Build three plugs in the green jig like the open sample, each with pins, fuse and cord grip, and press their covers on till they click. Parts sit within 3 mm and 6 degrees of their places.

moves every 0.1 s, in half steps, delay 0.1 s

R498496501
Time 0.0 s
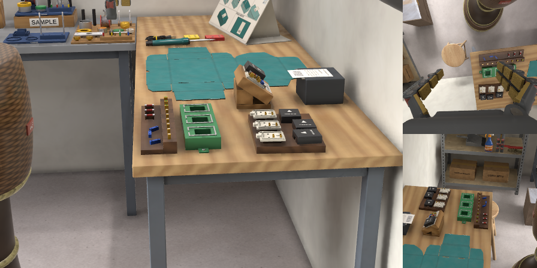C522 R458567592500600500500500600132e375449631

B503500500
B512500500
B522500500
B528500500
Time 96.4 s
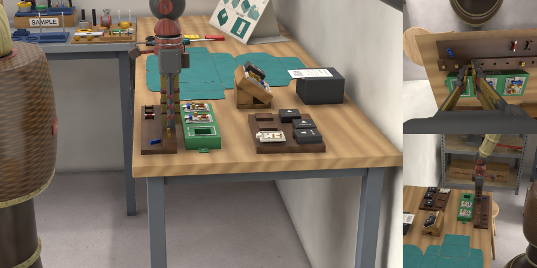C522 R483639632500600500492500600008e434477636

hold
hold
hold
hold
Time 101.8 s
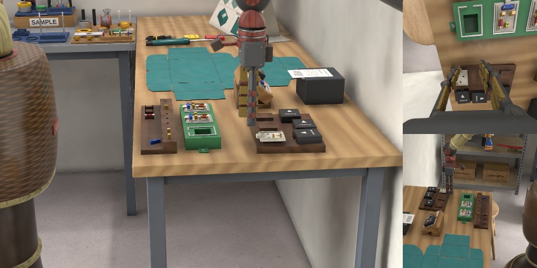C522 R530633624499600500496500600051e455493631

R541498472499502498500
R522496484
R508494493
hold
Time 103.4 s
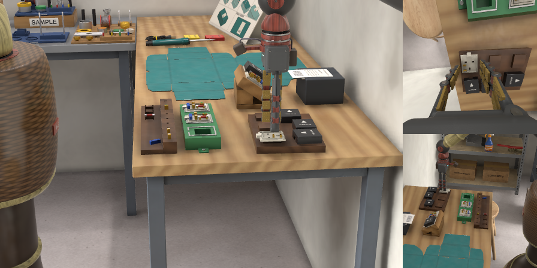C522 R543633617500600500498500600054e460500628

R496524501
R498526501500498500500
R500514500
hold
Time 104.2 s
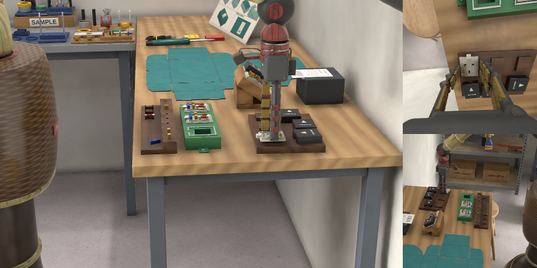C522 R543639617500600500497500600054e461503628

hold
R498496501
hold
hold
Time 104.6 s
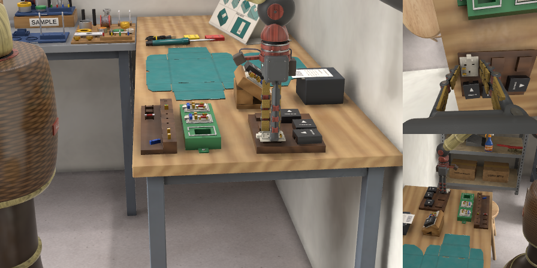C522 R543639617500600500497500600052e462503628

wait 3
R498496501500500500493
R498496501500500500504
hold
hold
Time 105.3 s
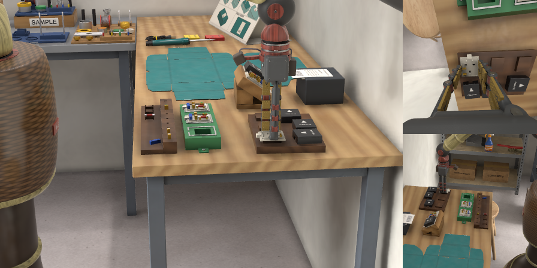C522 R543639617500600500497500600043e462503628

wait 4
R497484499
R496472499
R482464504
R463468508500498500500
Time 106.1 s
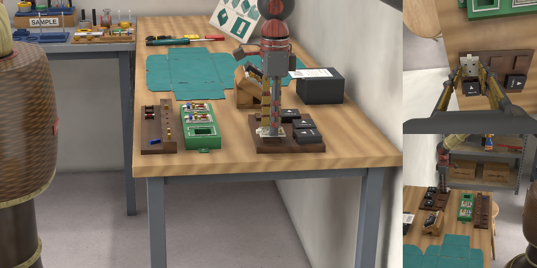C522 R542635617500600500497500600043e461502628

R437480514
R418492518500496500500
R407498519
R407498519501496502500
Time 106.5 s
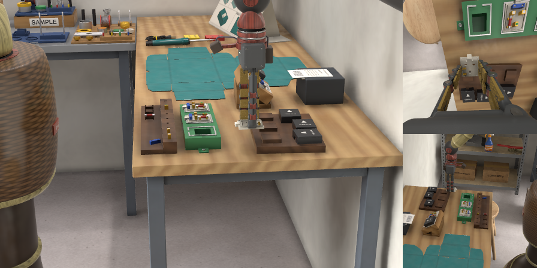C522 R528632620501600500495500600043e453492630

R407500519
R414500519501496502500
R429504514
R445510511501498502500
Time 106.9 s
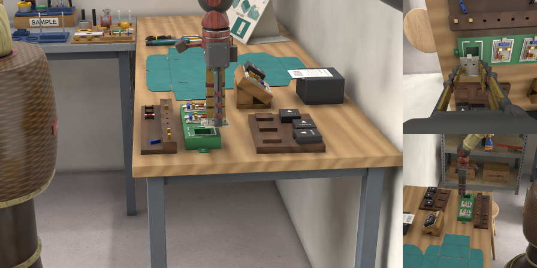C522 R509633624501600500492500600043e444483632

R463510508
R478506503
R490502501
hold
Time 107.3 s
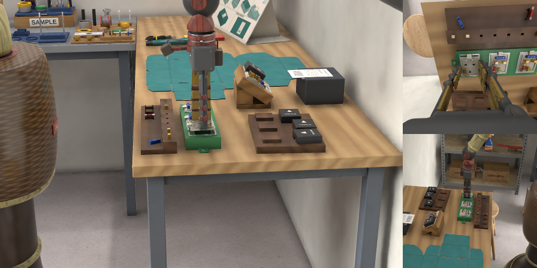C522 R502635625500600500491500600043e441481632

hold
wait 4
R497500499506500504500
R497506499509500510500
R499508498507502508500
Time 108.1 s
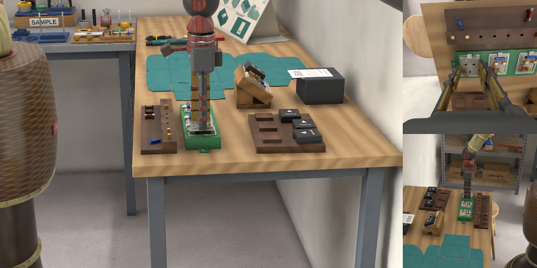C522 R501636625498600502491498600043e442482632

R501504497
R497500499500500500500
R497496499
R501496497
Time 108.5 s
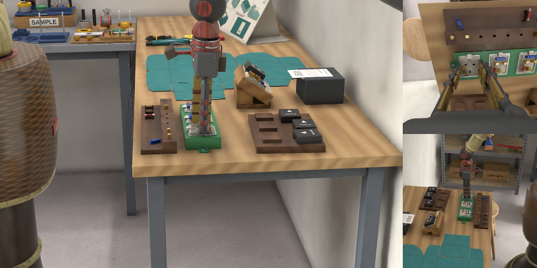C522 R502638625494600505492495600043e444484630

hold
R499500498497500497500
R498500501494500494500
R496502501493500492500
